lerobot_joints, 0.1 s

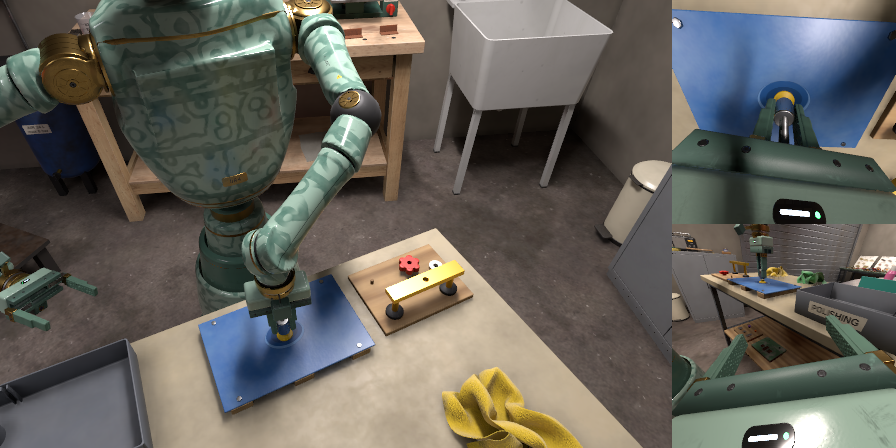R joints -1 78 -70 83 15 88 144, 267 -404 842, 71 70 -7, 69 -66 28, 110. L joints 88 -2 -111 60 -110 80 -149, 510 -24 856, 0 0 -100, 17 99 0, 24. Torso joints 351. Base. Camera 1001 -130 1586, -66 30 -69, 43 90 -2
{"right_j1.pos": -1.0, "right_j2.pos": 78.4, "right_j3.pos": -69.9, "right_j4.pos": 83.2, "right_j5.pos": 14.7, "right_j6.pos": 88.0, "right_j7.pos": 143.9, "right_grip.pos": 100, "left_j1.pos": 87.6, "left_j2.pos": -2.2, "left_j3.pos": -111.2, "left_j4.pos": 60.3, "left_j5.pos": -110.0, "left_j6.pos": 79.9, "left_j7.pos": -149.1, "left_grip.pos": 22, "t1.pos": 350.7, "forward.pos": 0.0, "left.pos": 0.0, "turn_left.pos": 0.0}

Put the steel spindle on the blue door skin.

{"right_j1.pos": -1.0, "right_j2.pos": 78.4, "right_j3.pos": -69.9, "right_j4.pos": 83.3, "right_j5.pos": 14.7, "right_j6.pos": 88.0, "right_j7.pos": 143.9, "right_grip.pos": 100, "left_j1.pos": 87.9, "left_j2.pos": -2.2, "left_j3.pos": -111.6, "left_j4.pos": 60.2, "left_j5.pos": -109.5, "left_j6.pos": 79.7, "left_j7.pos": -153.9, "left_grip.pos": 0, "t1.pos": 350.7, "forward.pos": 0.1, "left.pos": 0.0, "turn_left.pos": 0.0}
